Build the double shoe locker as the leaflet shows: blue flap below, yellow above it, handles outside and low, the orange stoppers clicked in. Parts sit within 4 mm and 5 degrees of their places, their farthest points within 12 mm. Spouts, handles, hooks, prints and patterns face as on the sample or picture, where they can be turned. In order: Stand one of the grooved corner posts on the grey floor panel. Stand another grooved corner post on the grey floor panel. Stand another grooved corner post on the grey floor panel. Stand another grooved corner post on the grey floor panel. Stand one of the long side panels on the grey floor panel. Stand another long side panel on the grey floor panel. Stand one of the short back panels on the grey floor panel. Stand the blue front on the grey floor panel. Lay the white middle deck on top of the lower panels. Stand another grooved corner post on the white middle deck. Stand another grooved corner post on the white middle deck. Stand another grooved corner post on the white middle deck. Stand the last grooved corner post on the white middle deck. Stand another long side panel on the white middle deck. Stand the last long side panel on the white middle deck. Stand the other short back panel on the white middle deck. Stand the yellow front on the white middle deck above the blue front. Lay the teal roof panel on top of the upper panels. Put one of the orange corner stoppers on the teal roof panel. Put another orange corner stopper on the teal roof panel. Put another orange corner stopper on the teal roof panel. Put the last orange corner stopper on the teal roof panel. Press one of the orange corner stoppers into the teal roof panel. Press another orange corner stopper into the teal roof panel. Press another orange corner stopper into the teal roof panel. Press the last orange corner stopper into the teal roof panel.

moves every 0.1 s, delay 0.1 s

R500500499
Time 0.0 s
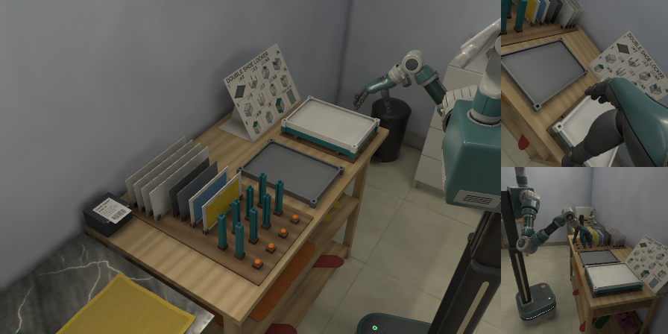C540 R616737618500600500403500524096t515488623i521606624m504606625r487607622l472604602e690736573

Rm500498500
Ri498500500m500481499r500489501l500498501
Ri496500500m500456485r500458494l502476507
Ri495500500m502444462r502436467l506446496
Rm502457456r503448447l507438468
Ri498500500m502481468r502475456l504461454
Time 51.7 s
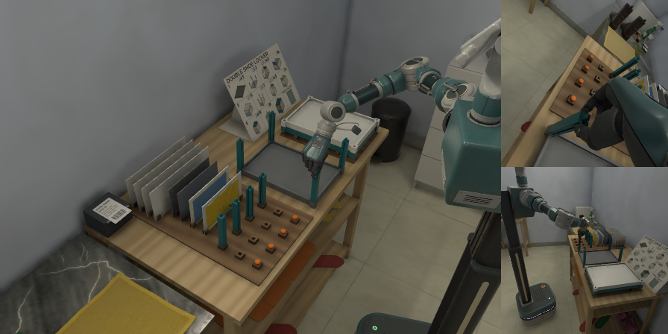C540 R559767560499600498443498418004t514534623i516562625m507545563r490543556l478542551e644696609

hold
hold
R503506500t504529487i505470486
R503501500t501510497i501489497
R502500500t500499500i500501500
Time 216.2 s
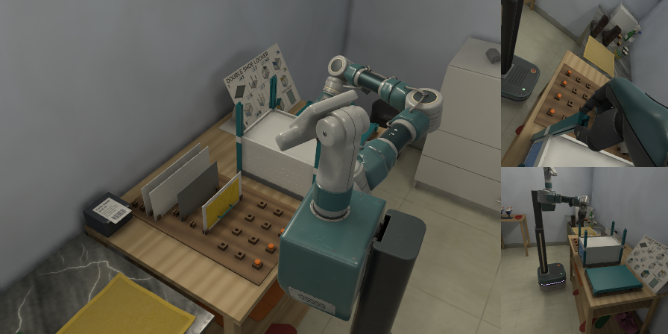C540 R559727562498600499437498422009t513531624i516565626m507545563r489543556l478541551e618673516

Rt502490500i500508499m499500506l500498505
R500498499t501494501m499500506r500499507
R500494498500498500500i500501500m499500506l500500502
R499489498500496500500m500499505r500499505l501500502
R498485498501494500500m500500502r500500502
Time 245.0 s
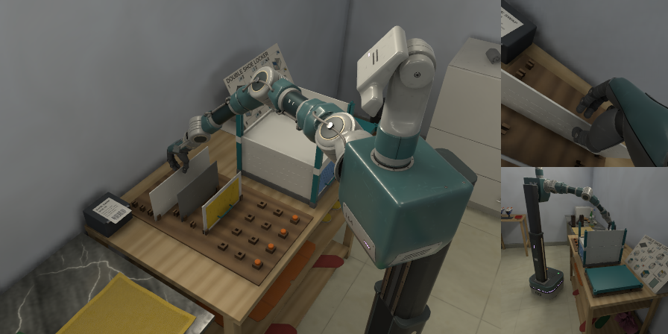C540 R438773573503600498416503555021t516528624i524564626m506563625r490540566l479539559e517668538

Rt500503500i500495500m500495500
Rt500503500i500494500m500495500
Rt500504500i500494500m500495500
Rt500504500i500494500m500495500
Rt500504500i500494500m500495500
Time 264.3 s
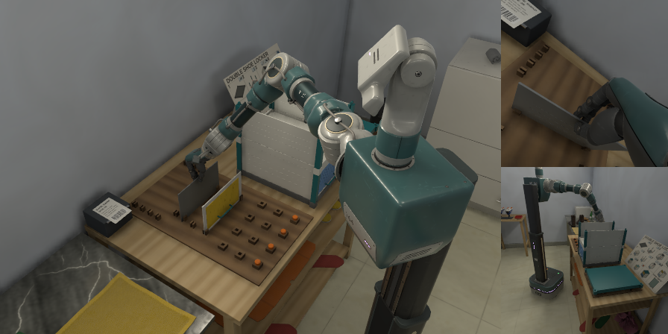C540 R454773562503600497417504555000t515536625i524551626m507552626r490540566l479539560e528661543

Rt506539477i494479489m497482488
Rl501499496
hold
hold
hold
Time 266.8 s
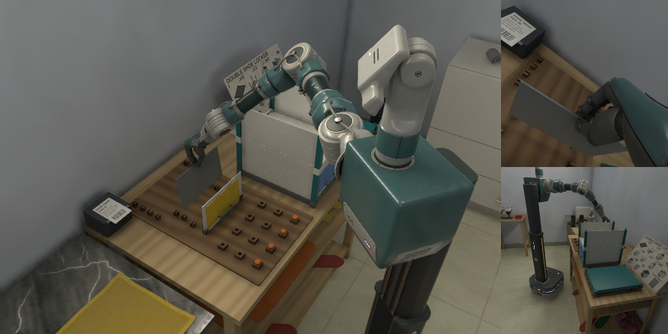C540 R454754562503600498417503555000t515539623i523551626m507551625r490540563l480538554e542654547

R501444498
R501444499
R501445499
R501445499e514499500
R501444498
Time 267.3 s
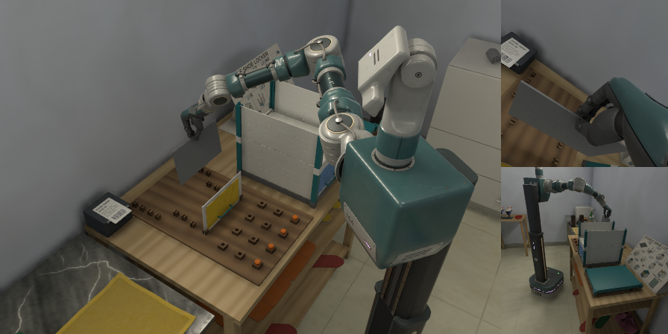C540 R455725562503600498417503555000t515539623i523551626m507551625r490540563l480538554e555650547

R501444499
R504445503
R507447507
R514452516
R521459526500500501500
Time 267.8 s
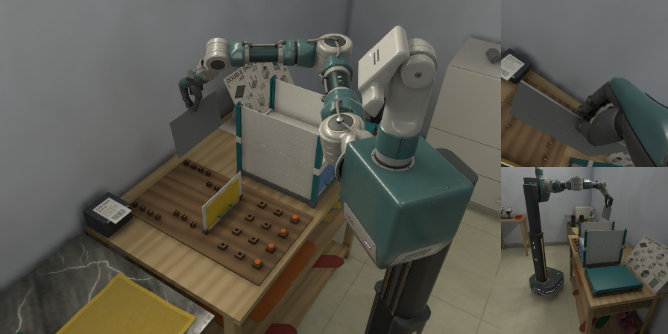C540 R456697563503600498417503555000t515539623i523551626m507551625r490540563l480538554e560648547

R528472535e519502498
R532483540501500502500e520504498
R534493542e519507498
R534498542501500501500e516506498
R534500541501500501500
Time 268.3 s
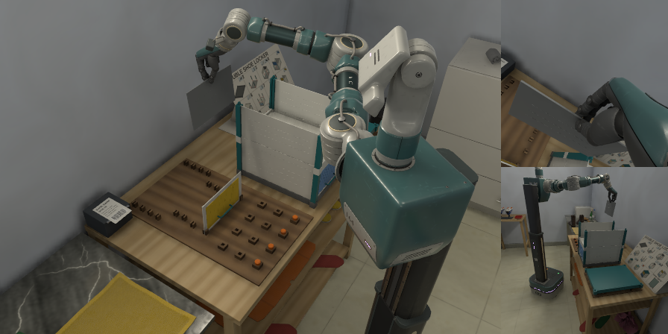C540 R470684582500600499417501555000t515539623i523551626m507551625r490540563l480538554e570649546

R534500542502500502500
R534500542
R533500542501500502500
R533500542
R533500542501500501500
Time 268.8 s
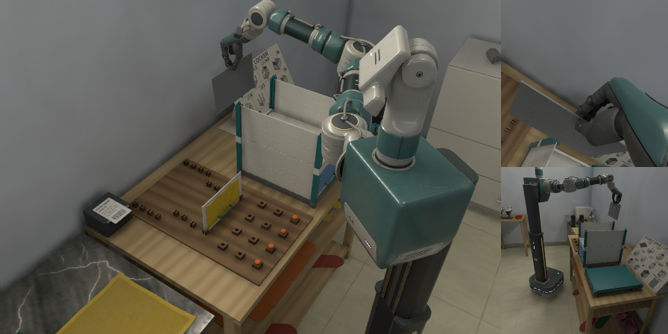C540 R487684604498600501417498555000t515539623i523551626m507551625r490540563l480538554e577652545

R532499541502500501500
R531499539502500501500
R527500534502500501500
R522501527501500501500
R513506515
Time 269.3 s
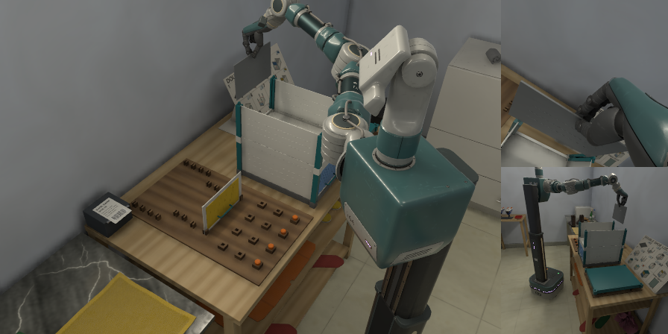C540 R503685626495600503417495555000t515539623i523551626m507551625r490540563l480538554e573654546

R505509505
R500507499
hold
hold
hold
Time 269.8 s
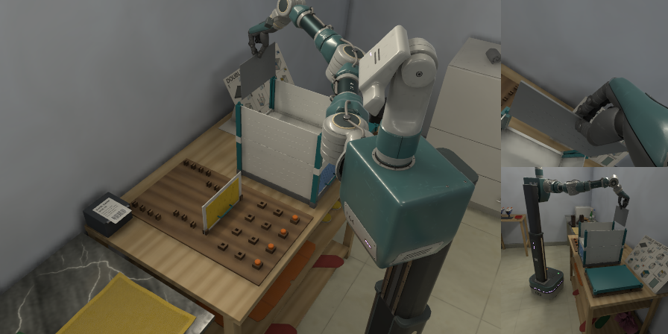C540 R507688631495600503417494555000t515539623i523551626m507551625r490540563l479538554e570656546

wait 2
R498499496
R497499496
hold
R499499497
hold
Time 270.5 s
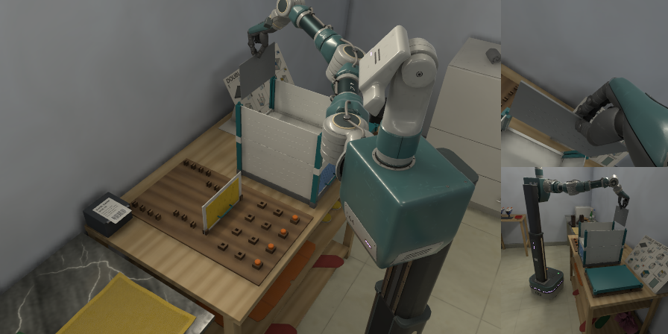C540 R506688631495600503417494555000t515539623i523551626m507551625r490540563l479538554e570656546

hold
R500500497501500501500
R500501498502499503500
R500503498502499504500
R500506499501499503500
R500507498501500502500
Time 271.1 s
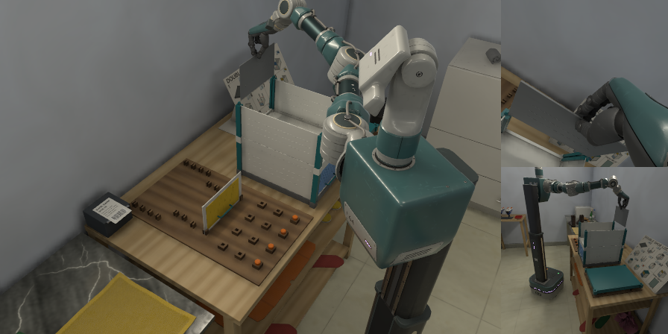C540 R506688631492600505417490554000t515539623i523551626m507551625r490540563l479538554e572658546

R499507498
R500504497
hold
hold
hold
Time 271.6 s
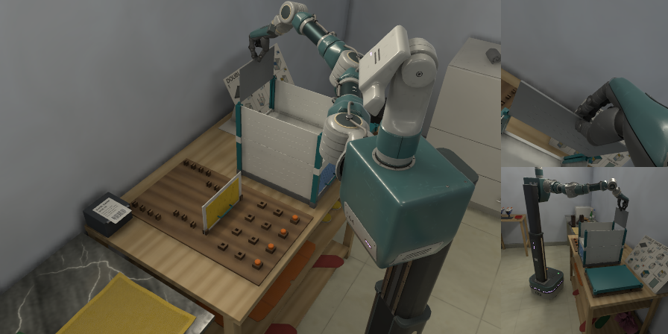C540 R506691631490599505417488554000t515539623i523551626m507551625r490540563l479538554e573660546

R499502498
R499504498
R499505498
R499504498
R499503497
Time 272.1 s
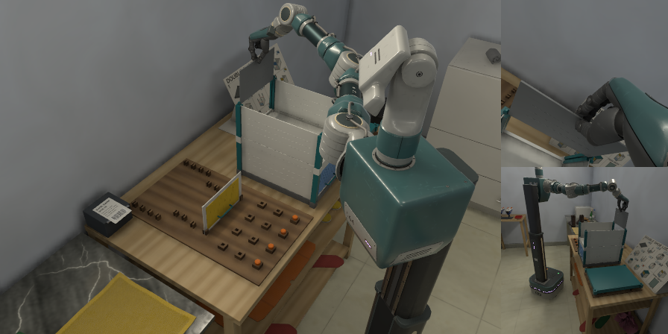C540 R506693632490599505417489554000t515539623i523551626m507551625r490540563l479538554e573661546

hold
hold
hold
R500506498
R499515498
R499525498
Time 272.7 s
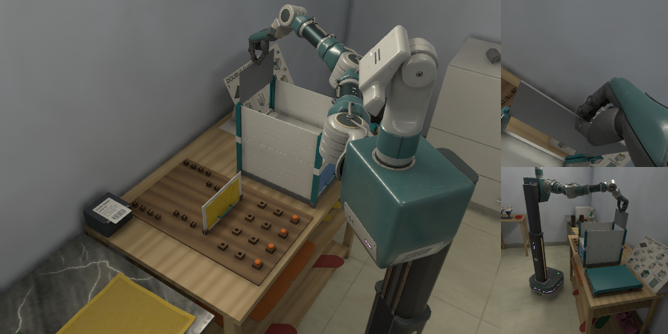C540 R506695631490599505417488554000t515539623i523551626m507551625r490540563l479538554e573662546

R499531497
R499535497499500500500
R499536497
R499536497500499500500
R499534497
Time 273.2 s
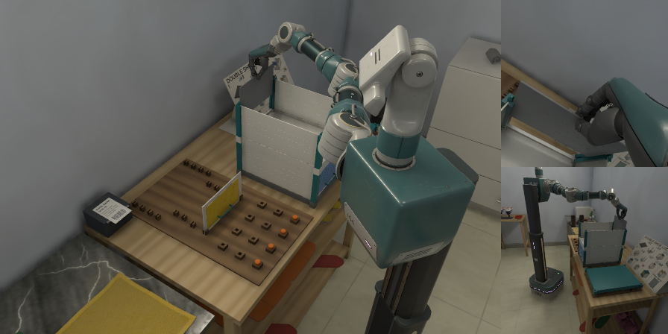C540 R506711632490599505417489554000t515539623i523551626m507551625r490540563l479538554e572670545

R499530497
R499525497
R499518497
R499512497
R499505497
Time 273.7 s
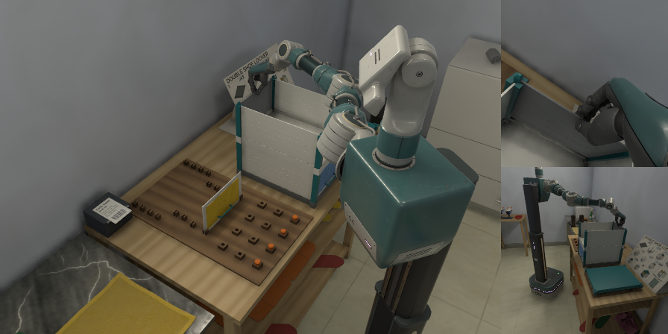C540 R506725632490599505416489554000t515539623i523551626m507551625r490540563l479538554e570677544

hold
hold
Rt504529485i496483492m498486491
Rt501510497i499494498m499495498
Rt500499500i500501500m500501500
Rt500499500m500501500
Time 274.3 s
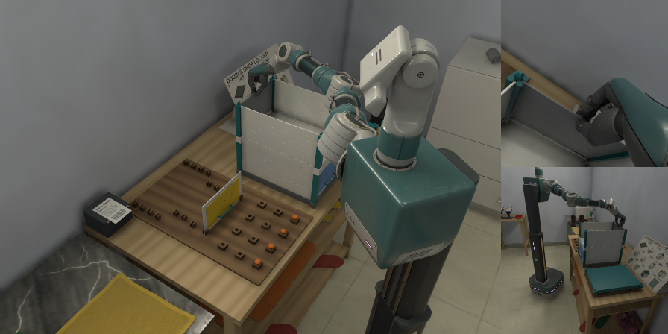C540 R506726632489599505416488554000t515539623i523551626m507551625r490540563l479538554e569678544

Rt500499500i500502500m500502500
Rt501499500i500502500m500502500
Rt501495500i500507500m500507500l500500501
R500499497t501489500i500512499m500511500r500500502
Rt500490500l500501504
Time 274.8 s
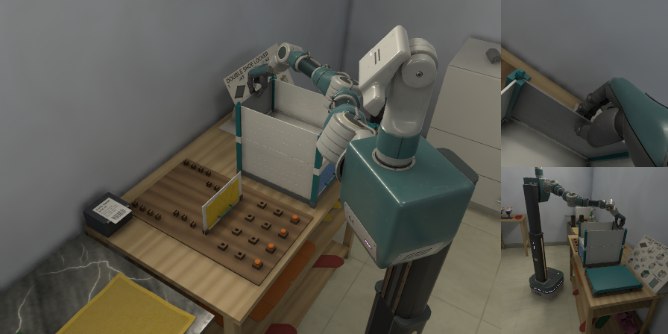C540 R506727632490599505416489554005t515535624i523555626m506555625r490540563l479538555e569678544

Rt500496501r500500502
R500498498r500500502
R500492498t500502500
R500484497t500502500l500500501
R500474497e499485503
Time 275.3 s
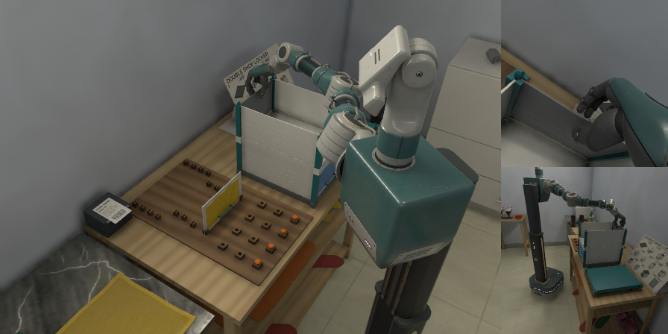C540 R506726632490599505416489554022t515528624i523565625m506564625r490540566l479539558e570678544

R500469497m500501500
R499469497
R499474497
R499481497
R499487498
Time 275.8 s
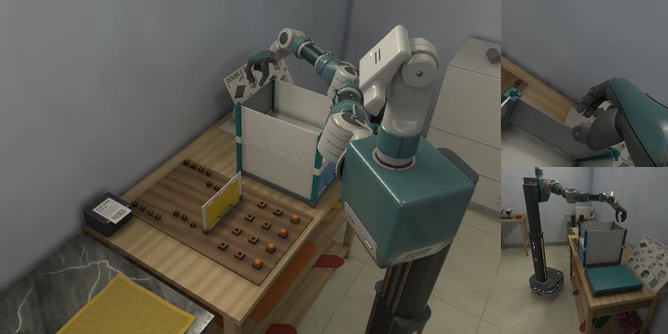C540 R506713632490599505416489553021t515529624i523565625m506565625r490540566l479538559e572670545

R499492498
hold
R500499497
hold
B500501499
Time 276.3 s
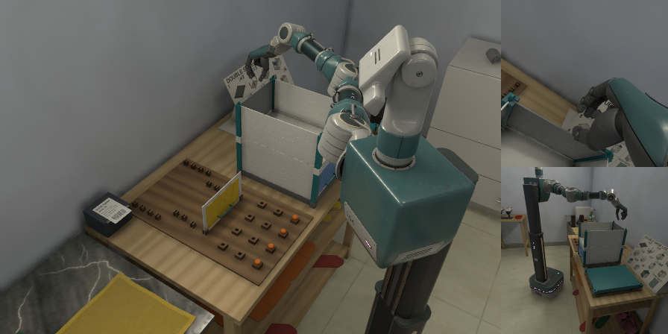C540 R506709632490599505416489554021t515529624i523565625m506565625r490540566l479538559e572669545

B496508492
B490520478
B484535463
B479547451
B476554444
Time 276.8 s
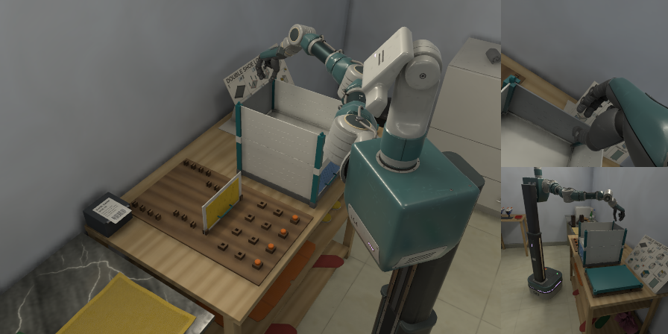C540 R521710631491599505419490558021t515529624i523565625m506565625r490540566l479538559e585669540

B475556443
B478551447
B482542457
B488528470
R495502501500500499500 B494513486
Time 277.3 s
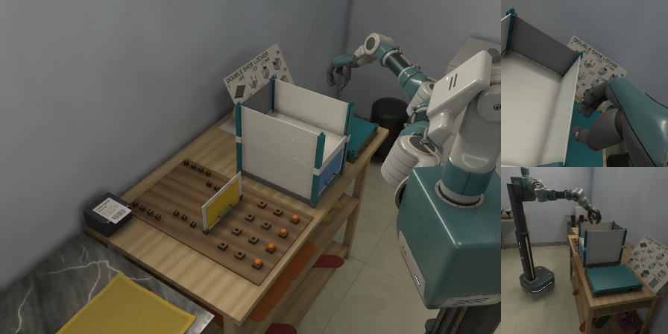C540 R581709615491599507432488572021t515529624i523565625m506565625r490540566l479538559e623669516

hold
hold
hold
hold
hold
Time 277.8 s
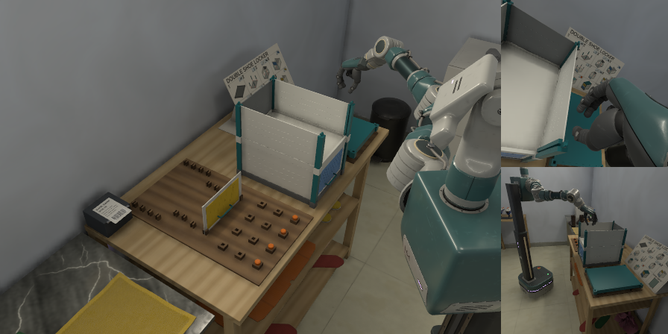C540 R585710614492599507433489574021t515529624i523565625m506565625r490540566l479538559e627669513

hold
hold
hold
R497500499
hold
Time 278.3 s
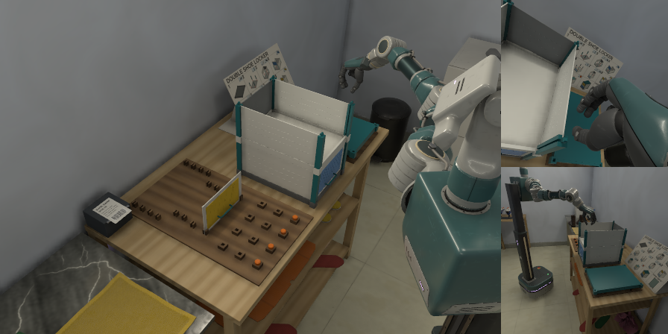C540 R587709613492599507433489574021t515529624i523565625m506565625r490540566l479538559e628669512

R496499495t500495500i500505500m500505500
R489500490t500493500i500506500m500506500
R478502485500499499500
R466504479500498499500
R457504474499497499500
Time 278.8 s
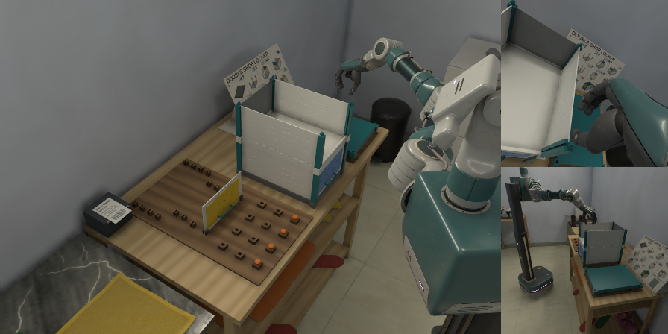C540 R583710610492599507433489573032t515523624i523570625m506570625r490540566l479538559e630669511

R453505471499497499500
R452505470499497499500
R451505470499497499500
R451505471499497499500
R451505471499497499500
